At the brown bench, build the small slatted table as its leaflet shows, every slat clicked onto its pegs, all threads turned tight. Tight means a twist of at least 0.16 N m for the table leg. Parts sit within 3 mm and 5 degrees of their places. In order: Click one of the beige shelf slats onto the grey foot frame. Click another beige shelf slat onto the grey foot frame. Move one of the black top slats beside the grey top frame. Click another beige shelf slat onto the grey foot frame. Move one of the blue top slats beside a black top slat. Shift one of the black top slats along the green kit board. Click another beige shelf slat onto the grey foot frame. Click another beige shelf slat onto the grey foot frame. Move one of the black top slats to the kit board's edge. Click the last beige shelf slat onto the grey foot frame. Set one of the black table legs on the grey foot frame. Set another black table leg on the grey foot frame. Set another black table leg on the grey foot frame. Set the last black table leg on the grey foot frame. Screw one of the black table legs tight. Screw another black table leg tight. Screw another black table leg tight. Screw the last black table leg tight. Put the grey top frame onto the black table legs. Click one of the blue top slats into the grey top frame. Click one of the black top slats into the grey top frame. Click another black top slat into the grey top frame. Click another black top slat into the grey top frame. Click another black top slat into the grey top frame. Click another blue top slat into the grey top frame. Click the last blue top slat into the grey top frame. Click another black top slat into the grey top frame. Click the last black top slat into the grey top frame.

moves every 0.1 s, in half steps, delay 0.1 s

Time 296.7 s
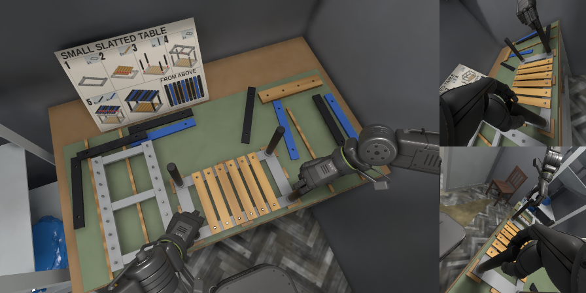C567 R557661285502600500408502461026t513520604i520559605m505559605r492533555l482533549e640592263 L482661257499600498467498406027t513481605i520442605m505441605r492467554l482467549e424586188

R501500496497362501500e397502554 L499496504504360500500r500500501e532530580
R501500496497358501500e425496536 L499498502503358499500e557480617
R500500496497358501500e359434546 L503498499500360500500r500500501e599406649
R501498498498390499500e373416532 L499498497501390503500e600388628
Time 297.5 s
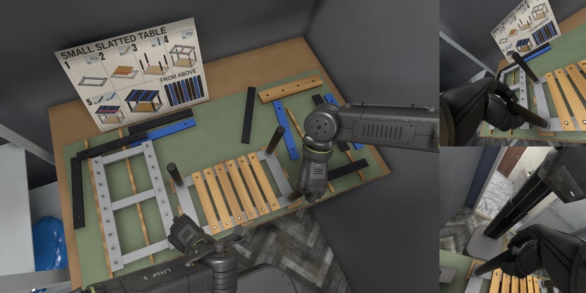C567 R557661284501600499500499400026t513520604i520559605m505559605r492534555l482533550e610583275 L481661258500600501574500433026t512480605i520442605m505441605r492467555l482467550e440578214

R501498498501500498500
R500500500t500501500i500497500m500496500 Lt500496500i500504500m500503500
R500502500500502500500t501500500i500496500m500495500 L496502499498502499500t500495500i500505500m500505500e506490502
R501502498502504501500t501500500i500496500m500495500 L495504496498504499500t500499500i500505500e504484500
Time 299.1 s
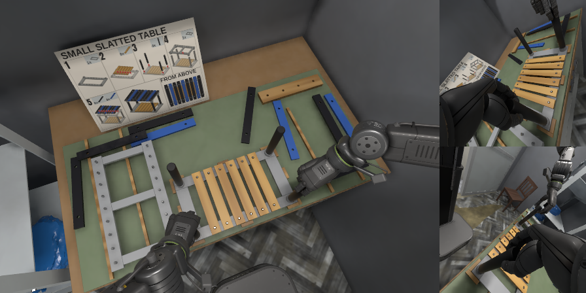C567 R557661284502600500408502461018t514522604i520552605m505553606r492533551l482533546e635587266 L481661258499600498468497405018t512476604i520446606m505446605r492467551l482466546e425584191

R502500501501590503500r500500498e534490476 L501498498501588496500m500511495r500500498l500500498e509484512
R502500501502590501500e527494480 L500498500501586498500e496538505
R503500499502594501500e531522479 L501498498501594498500
R501500498502602501500t499518494r499501499l500501499e526546482 L502498494499604497500r500499499l500499499e498576518
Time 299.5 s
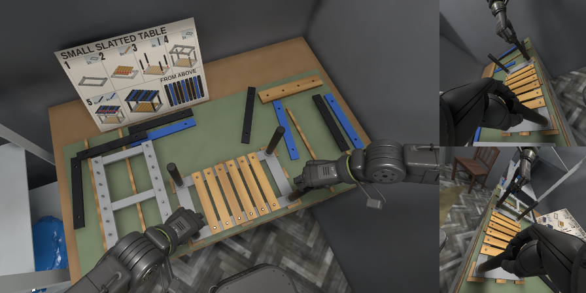C567 R557661285502600500401502514018t514523604i520553605m506553606r492533549l482533544e642585261 L481661258499600499424498434018t512476604i520446606m506447605r492467549l482466544e425581191

R502500501502616501500 L502498494500618496500
R503500503504630501500 L503498492500630496500
R503498503504640500500e458534534 L503498492500638496500e542528590
R503498503504640500500r500501499l500501499e428518552 L503498492499640497500t502482494i498514495r499499499e557506600
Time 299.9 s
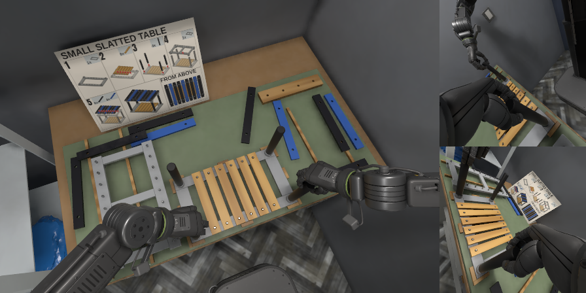C567 R557661285501600498430502571018t513523604i520553605m506554606r491534548l482534543e645592259 L481661258499600500400499495018t512476604i520445606m506446605r492466548l482465543e426592195

R502498501504634500500 L503498492496632499500e567480603
R501500498504624500500 L501498492496624499500
R503498499504596500500e362388556 L500496494497594501500e564454577
R506496502 L498496493497558501500
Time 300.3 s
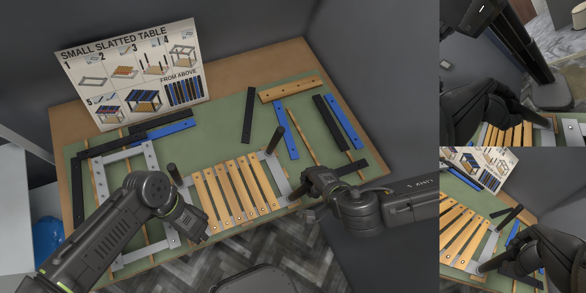C567 R556662285499600498497501600017t512523604i520552605m506553605r491535547l482535543e631594268 L481662258500600500423500564018t511477604i520447605m506447605r491465547l482465543e435592211

R506496500503526497500 Lt504480493i498512496m499510496r500499499
hold
hold
hold
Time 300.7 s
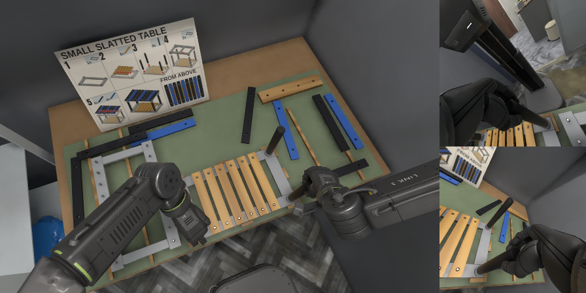C567 R557661285500600500514500599018t513521604i520551605m506552605r491535547l482535543e619581272 L481661257500600499436500577017t510477604i520447605m505447605r491464547l482465543e441587217

R501496498500496500500t500515496i499495498m499493497r500501500e492488499 L500496496500496500500t505486496i499508498m500507497
R501494498500494500500t500504499i500498499m500498499r500501500e494482498 L501494496500494500500t501496499i500502499m500502499
R501494498500492500500t500499500i500501500m500501500r500499500e499482497 L501494496500492500500t500501500i500499500m500499500
R501494498501484498500t500499500i500501500m500501500r500499500 L501494496500484500500t500501500i500499500m500499500
